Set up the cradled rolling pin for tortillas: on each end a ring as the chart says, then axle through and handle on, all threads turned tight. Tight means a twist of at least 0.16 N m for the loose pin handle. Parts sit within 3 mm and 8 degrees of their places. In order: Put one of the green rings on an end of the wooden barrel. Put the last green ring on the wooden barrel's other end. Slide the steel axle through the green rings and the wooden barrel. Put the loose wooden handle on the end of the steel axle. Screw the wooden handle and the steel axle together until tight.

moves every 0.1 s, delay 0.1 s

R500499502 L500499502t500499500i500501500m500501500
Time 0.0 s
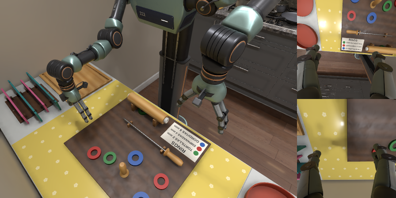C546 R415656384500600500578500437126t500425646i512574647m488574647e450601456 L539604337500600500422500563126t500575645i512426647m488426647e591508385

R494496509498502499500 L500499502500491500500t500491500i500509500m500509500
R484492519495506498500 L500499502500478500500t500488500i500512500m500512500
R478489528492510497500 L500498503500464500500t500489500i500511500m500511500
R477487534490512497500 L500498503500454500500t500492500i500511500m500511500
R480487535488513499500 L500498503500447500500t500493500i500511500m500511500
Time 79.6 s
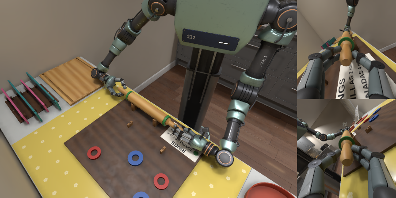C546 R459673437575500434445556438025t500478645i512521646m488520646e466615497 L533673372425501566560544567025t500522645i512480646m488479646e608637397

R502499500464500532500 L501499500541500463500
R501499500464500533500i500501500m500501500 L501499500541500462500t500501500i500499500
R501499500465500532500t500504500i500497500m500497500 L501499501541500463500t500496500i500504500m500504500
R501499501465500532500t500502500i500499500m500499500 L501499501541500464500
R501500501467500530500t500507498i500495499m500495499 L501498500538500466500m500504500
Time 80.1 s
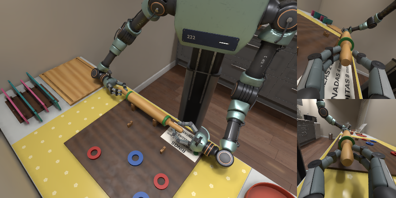C546 R459673437575500434435479427026t500478645i512522646m488521646e466615497 L533672372425501566559454566027t500523645i512479646m488478646e608637397

R501500500479500519500t500511496i500492498m500492498 L501498500524500478500t500497498i500502499m500502499
R501499500492500507500t500514495i500489497m500490497 Lt500492497i500505498m500506498
Rt500512495 L501499501501500499500t500491496i500506498m500508497
Rt500513495i500488496m500490497
Lt500491497i500507498m500509497
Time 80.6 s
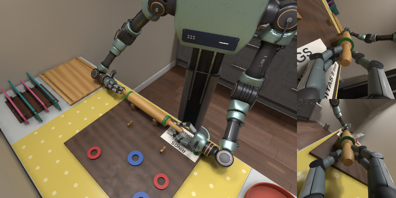C546 R459673437575500434451433445019t500482645i512519646m488518646e467616496 L533672372425500567531412535020t500519645i512482646m488480646e608637397

L502500500
hold
R501498501502500499500 L502499500498500502500i500506498m500508498
R502498501510500491500 L502499500488500511500
R502498501523500479500 L502500500473500525500
R501498501532500471500 L502500500463500534500
R501498501536500468500 L502500501459500537500
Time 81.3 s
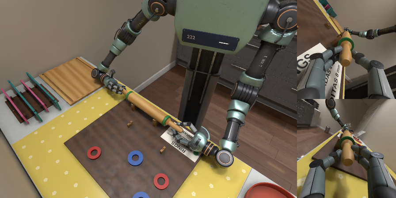C546 R459673437575500434445445438019t500482645i512518646m488517646e467615497 L533672372425500566541421546019t500518645i512482646m488481646e608637397

R501499501535500468500 L502500501459500536500t500490496i500507498m500508497
R501499501536500467500 L501500500459500537500t500489496i500508498m500509497
R501498500537500467500 L501499500458500539500t500490497i500508498m500507498
R501497500536500467500 L501499500458500538500t500489496i500510496m500506498
R501498501535500468500t500507498i500494499m500495499 L501499500459500537500t500494498i500506498m500502499
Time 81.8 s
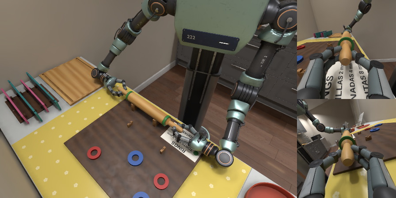C546 R459673437575500434439539431019t500482645i512518646m488517646e466615497 L533673372425500566565522573019t500518645i512481647m488484646e608637397

R501499501534500469500t500499500i500499500m500499500 L501499500461500536500t500500499i500501500m500498501
R501498500521500482500t500498500i500501500m500501500 L502499500476500522500t500501500i500499500m500496501
R501498500496500504500t500497500i500503500m500503500 L502499500504500496500t500502500i500498500m500496501
R501499501480500518500 L502499501523500479500t500501500m500498500
R501500501475500523500 L501498501529500474500
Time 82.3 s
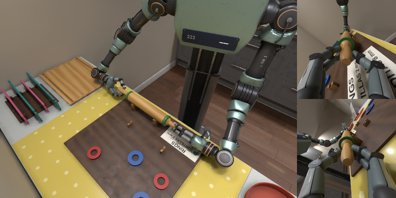C546 R459672437575500434460580455023t500479645i512520647m488519646e466615497 L533673372425500566545574551023t500521645i512480647m488481646e608637397

R502500501474500524500i500500499 L501499501530500473500
R502499501473500524500m500501500 L501499501530500473500
R501499500474500523500i500499500m500499500 L501499501529500474500t500498500i500502500m500501500
R501499500474500523500t500504499i500497500m500497499 L501498501530500473500t500493498i500507498m500506499
R502499501481500518500t500502500i500498500m500497500 L502499500523500480500t500487496i500511497m500510497
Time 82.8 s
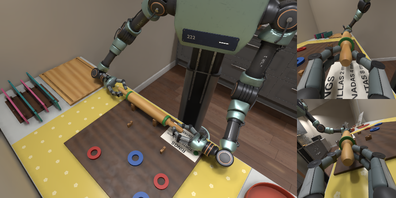C546 R459673437575500433436526428026t500479645i512521646m488521646e466615497 L533673372425500566566508575025t500521645i512478647m488480646e608637397

R502499501490500509500t500499500i500501500m500500501 L502499500511500490500m500510497
R501499500t500503499i500498499m500497499 Lt500488495m500510496
Rt500507498i500495499m500495498 Lt500492497i500504499m500507498
Rt500506498
R501499501501500500500t500509497i500493498m500493498 L501499500500500501500t500487495i500509497m500512496
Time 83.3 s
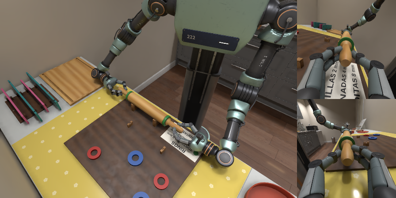C546 R459673437575500434434503425021t500481645i512519646m488519646e466615497 L533672372425501566565480573019t500519645i512482646m488481646e608637397

Rt500514494i500489496m500488496 L501499501499500501500t500482492i500513495m500516494
R501500501503500497500t500520492i500485495m500484495 L501499501496500503500t500481492
R501500501506500494500 L501499500493500507500t500480491i500515494m500518493
R501499501509500493500t500521491i500484494m500484494 L502499500491500509500i500514495
R501499501509500492500t500524489i500482493m500481493 L502499500490500510500t500477489i500517493m500520492
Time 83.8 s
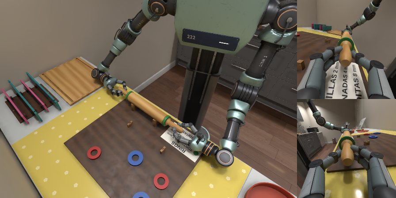C546 R459673437575499434434507425018t500482644i512517645m488517646e467615497 L533672372425501566565485574018t500518644i512483646m488482646e608637398

R501499501507500493500t500526487i500480492m500479491 L502499500491500508500t500475487i500519492m500521491
R501499501504500497500t500527485i500479491m500478490 Lt500472485i500522491m500523490
hold
hold
R501499501504500496500 L502499500495500505500
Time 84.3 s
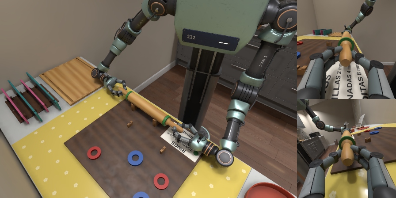C546 R459673437575500433435522427017t500483644i512517646m488517646e466615497 L533673372425500566566502575017t500518644i512483646m488483646e608637398

R501499501507500493500 L502499500492500508500
R501499501506500495500 L502499500494500506500
hold
hold
Rt500521490i500484493m500483493 Lt500479490i500517493m500517493
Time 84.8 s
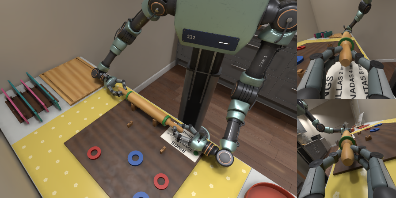C546 R460673437575500433436530429017t500483644i512517646m488517646e467615497 L533673372425500566566512575017t500518644i512483646m488483646e608637398

Rt500507497i500494498m500494498 Lt500492497i500506498m500506498
Rt500499500i500501500m500501500 Lt500501500i500499500m500499500
Rt500498500i500502500m500502500 Lt500502500i500498500m500498500
Rt500497500i500503500m500503500 Lt500503500i500497500m500497500
Rt500497500i500504500m500504500 Lt500503500i500496500m500496500
Rt500493500i500507500m500507500 Lt500507500i500494500m500492500
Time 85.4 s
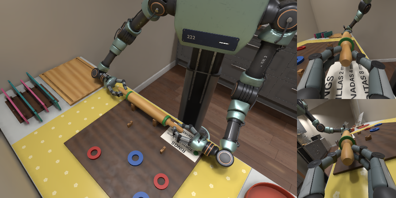C546 R459673437575500433437531429024t500479644i512521646m488520646e467615497 L533672372425500566566512575024t500521645i512480646m488480646e609637397

R501499500t500494501 Li500494500
Ri500504501 Lm500496500
Rt500498501 Lt500502501i500498501
R500497501500500501500 L501498500499500499500
R496489501503500504500t500499500 L504490499497500497500
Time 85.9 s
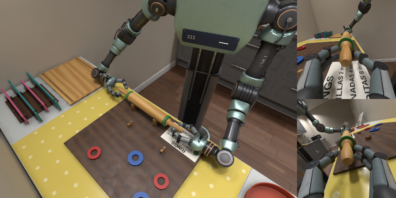C546 R459673437575500433437531429037t500473645i512527647m488526646e466615497 L533672372425500566566512574037t500528645i512473646m488473646e609637397

R490480501505500507500 L508480497494500494500
R482471498505499508500 L512472495492500490500
R475468494504498508500 L514468493491499488500
R470467491502497508500 L514467489491498488500
R469470490499497507500t500496500i500504500m500505500 L513470488492498488500t500504500i500496500m500496501
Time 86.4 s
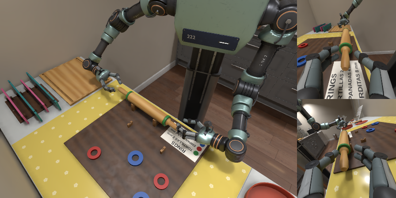C546 R450661436575515436434528430038t500472645i512527647m488526646e457599504 L538660369426521564567511574037t500528646i512473647m488473646e613639404

R473475492499497506500t500491500i500508500m500509500 L512474490493498490500t500508500i500491500m500491501
R481482495499498504500t500492500i500508500 L508481493495498493500m500492500
R490488497 L505489497
L503496500
L502499501
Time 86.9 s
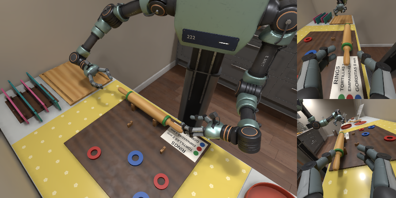C546 R438651432576520438435522427054t500464645i512535647m488535646e449590499 L542651365428537559566509575053t500536646i512465647m488465647e615639403

hold
hold
hold
hold
hold
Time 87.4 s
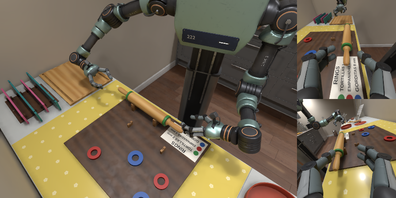C546 R439651432576520438435522427055t500464645i512535647m488535646e449591499 L542651365428537559566509575054t500536646i512465647m488465646e616639403

hold
hold
hold
hold
hold
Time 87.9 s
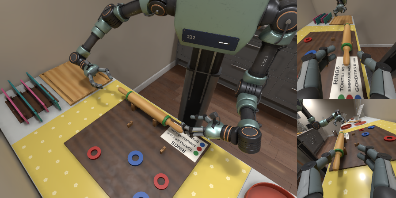C546 R439651432576520438435522427055t500464645i512535647m488535646e449591499 L542651365428537559566509575054t500536646i512465647m488465646e616639403

done
